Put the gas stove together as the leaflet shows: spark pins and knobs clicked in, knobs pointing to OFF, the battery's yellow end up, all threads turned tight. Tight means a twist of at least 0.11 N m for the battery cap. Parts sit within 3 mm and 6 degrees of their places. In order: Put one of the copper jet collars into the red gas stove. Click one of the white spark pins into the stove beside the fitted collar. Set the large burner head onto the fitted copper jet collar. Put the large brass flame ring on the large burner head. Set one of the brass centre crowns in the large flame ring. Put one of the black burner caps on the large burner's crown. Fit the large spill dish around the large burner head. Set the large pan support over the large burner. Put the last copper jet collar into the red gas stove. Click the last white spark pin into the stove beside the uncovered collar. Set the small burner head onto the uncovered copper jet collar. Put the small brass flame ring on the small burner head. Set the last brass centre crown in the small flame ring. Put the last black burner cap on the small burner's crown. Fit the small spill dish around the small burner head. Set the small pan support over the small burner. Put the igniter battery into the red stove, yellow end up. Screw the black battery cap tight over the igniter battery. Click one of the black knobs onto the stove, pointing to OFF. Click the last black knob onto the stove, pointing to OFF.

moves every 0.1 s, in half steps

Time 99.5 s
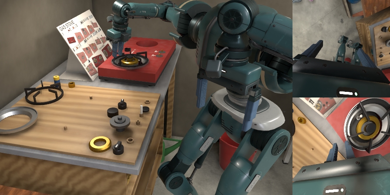C529 R466612544486598512563500578024e527571591 L541585373500600500435500576110e605552338

R498508389493476493500
R504508388493476493500
R510510389495476493500
R516510390495476493500
R523512393495478493500
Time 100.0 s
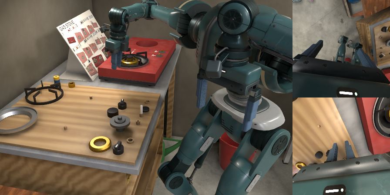C529 R468614517490599506546500589024e504567582 L541585373500600500435500576110e605552338

R531512394495478493500
R540512396497478492500
R548512399497480492500
R555514404497482492500
R562516409497482494500e434490418
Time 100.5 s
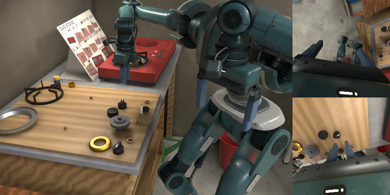C529 R480618488496600501527500596024e483564564 L541585373500600500435500576110e605552338

R567518414497484494500e439492413
R568522422497486494500e448496405
R566528432497488494500
R545534456499490496500
R523534480
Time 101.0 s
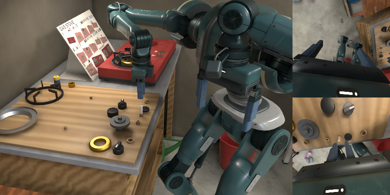C529 R495625471500600501516499599024e470565541 L541585373500600500435500576110e605552338

R505522495498498498500
hold
R500500500
hold
R500504498
R497518492
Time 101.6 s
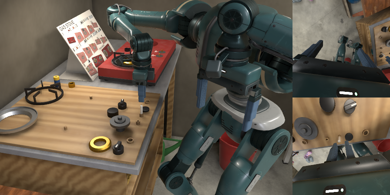C529 R496627470500600499516500599024e469566541 L541585373500600500435500576110e605552338

R494532489
R497542492
R499544496
R500534500500500502500
R500522500
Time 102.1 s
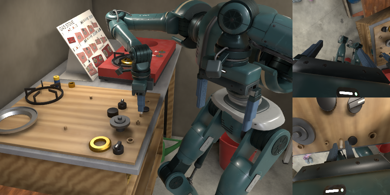C529 R495637469500600500516500599024e469571538 L541585373500600500435500576110e605552338

R500510500
hold
hold
R500500500500500500476
hold
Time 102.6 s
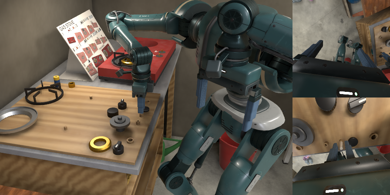C529 R495638469500600500516500599019e469572538 L541585373500600500435500576110e605552338

hold
hold
hold
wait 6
R500500498
hold
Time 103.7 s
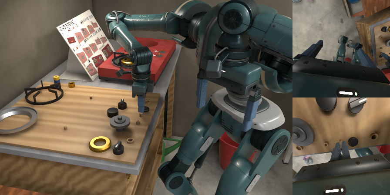C529 R495638469500600500516500599008e469572538 L541585373500600500435500576110e605552338

hold
R500496500
R500478500
R495456507
R477446530
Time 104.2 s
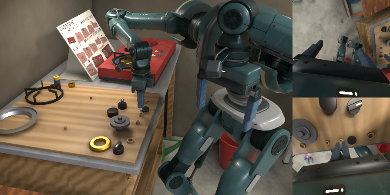C529 R494632470499600500516500599008e469570539 L541585373500600500435500576110e605552338

R459446557
R448452579
R446460590
R451466595502500500500
R455468599
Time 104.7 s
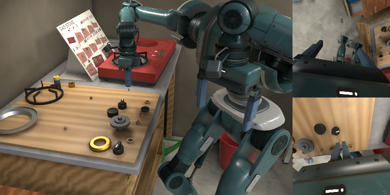C529 R481621492500600500516500599008e483566565 L541585373500600500435500576110e605552338

R462470604
R469470605
R475470605
R479468607e592514556
R483470608e592520544
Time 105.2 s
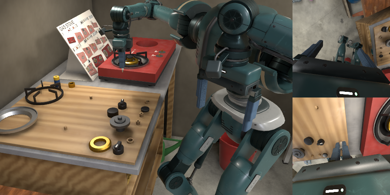C529 R474613517500600500516500599008e508567584 L541585373500600501435500576110e605552338

R488472609e589522536
R490476611e584520529
R494480610e576520520
R498484612e578502518
R502488611e577478514
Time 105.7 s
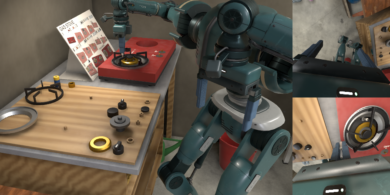C529 R473607550500600499516501599008e530572591 L541585373500600500435500576110e605552338

R506492612e577462510
R506494612e572456504 Le502494502
R509498614
R511502614
R510502612
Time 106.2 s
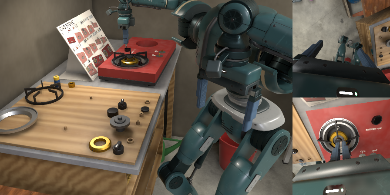C529 R475606580500600499516501599008e547564592 L541585373500600500435500576110e605551338

R515504613
R517506613e526502498
R519506612e518508499
R521508612 Le498506498
R521512612e498498500
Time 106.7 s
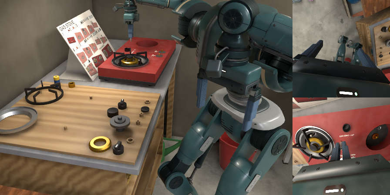C529 R480608607500600499516501599008e552564592 L541584373500600500435500576110e605551338

R522514610e496494499
R522514610e486494500
R522518610e478504500
R522518608e464502502
R523526606
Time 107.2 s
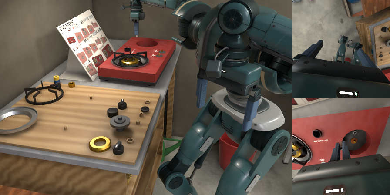C529 R487613639500600499516501599008e546564592 L541584373500600500435500576110e604552338

R520530598
R513536569
R504536536
R500524512
hold
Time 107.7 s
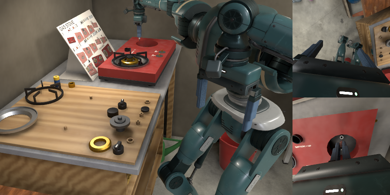C529 R490620651500600499516501599008e536566592 L541585373500600500435500576110e605552338

hold
hold
R500520500502500500500
R500538502
R500542502
R498536500
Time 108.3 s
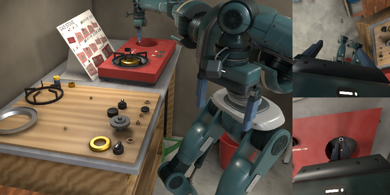C529 R490626651500600500516500599008e536568592 L541585373500600500435500576110e605552338

R500528500
R500520500
R500514500
R498516500
R500520500
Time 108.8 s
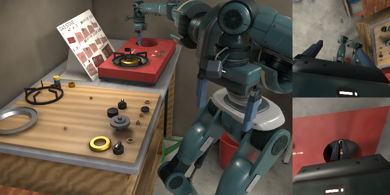C529 R490631652501600501516499599008e535570592 L541585373500600500435500576110e605552338

R500520500
R498522500
R498520500
hold
hold
R500520500498500500500
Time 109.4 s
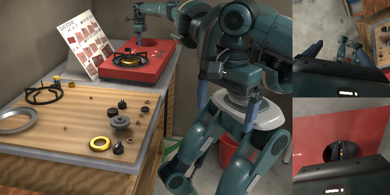C529 R490633652500600501516499599008e535571592 L541585373500600501435500576110e605552338

hold
hold
R498510500
R498502500e506506497
R498500498
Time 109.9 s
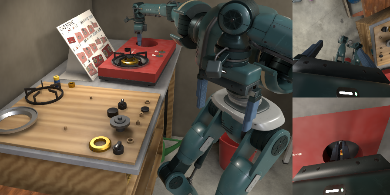C529 R490633652500600500516500599008e535571592 L541585373500600500435500576110e605552338

R498500498500500502510
hold
R500500500
hold
R500496500
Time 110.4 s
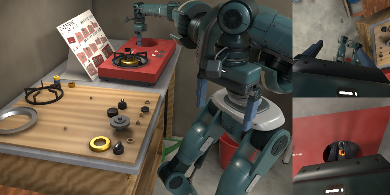C529 R490633651500600501516500599018e536572592 L541584373500600500435500576110e604552338

R500478500
R500456498
R497442484
R492442463
R485452434
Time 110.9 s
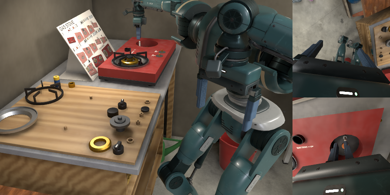C529 R489621646499600501516499599018e540567592 L541585373500600500435500576110e604552338

R479466408500500500509e553494501
R475476395
R474480391498500500500
R476484390
R476486388
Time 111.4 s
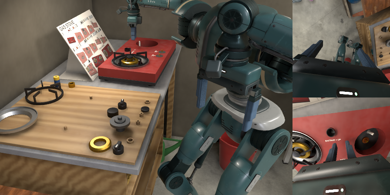C529 R482614619500600501516499599027e552565592 L541585373500600500435500576110e605552338

R476490388e508502499
R478490388e496506501
R478492390e490508502
R478494388
R479498388
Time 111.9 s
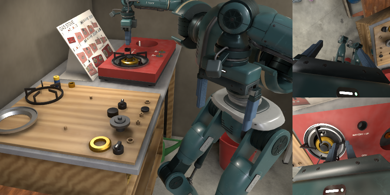C529 R476612589500600501516499599027e552565592 L541584373500600500435500576110e604552338

R481500388
R481500388e458506503
R484500389
R486502389
R488502389
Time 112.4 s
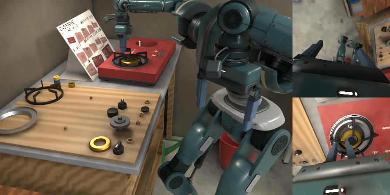C529 R472612563500600501516499599027e541565592 L541585373500600500435500576110e605552338

R487502387
R488504389
R492506388498500498500
R494506388
R494508390
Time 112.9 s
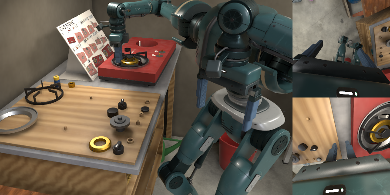C529 R469613530500600501515499599027e518565589 L541585373500600500435500576110e605552338

R496510389
R498510389
R500512389
R502512388e403510431
R504510388e407506418
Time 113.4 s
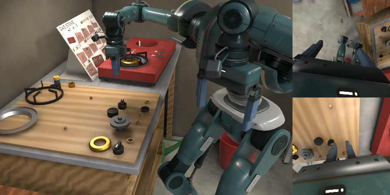C529 R469616500500600501515499599027e492568574 L541584373500600500435500576110e605552338

R506510388
R508512389
R512512391
R514512390
R518514390
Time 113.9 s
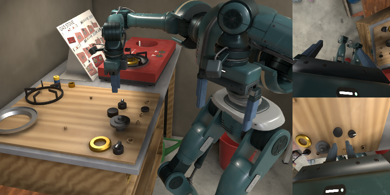C529 R471618474500600501516499599027e472571548 L541584373500600500435500576110e604552338

R521516391e461506389
R523522395e471506397
R521526403
R516532435
R509534468
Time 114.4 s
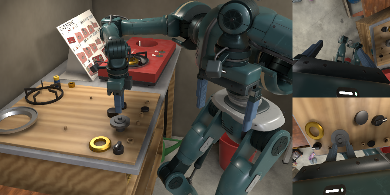C529 R477626448500600501516499599027e465574522 L541585373500600500435500576110e604552338

R503526491
hold
hold
hold
hold
R498512500
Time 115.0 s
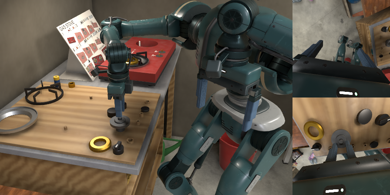C529 R477628447500600500516500599027e465575521 L541585373500600500435500576110e604552338

R494524501
R496526503
R498520502
R500512500
hold
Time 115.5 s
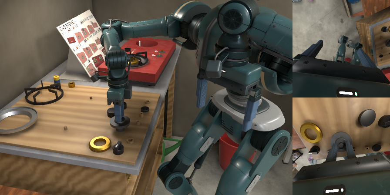C529 R476633447500600500516500599027e466578521 L541585373500600500435500576110e604552338

hold
R500498500500500500473
hold
hold
hold
hold
